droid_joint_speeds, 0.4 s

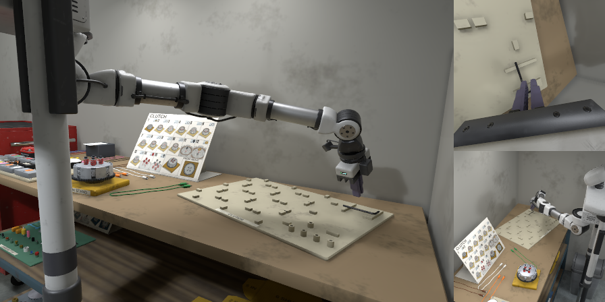R joints 31 88 100 49 111 66 26, 731 -601 76, 45 -19 -87, 80 -35 49, 7. Torso joints 682. Base. Camera -174 -592 299, 90 42 -14, 43 -90 4

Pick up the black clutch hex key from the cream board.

[0.07, -0.08, 0.03, -0.12, 0.04, -0.07, -0.04, 0.92, 0.000, 0.000, 0.000, 0.000]
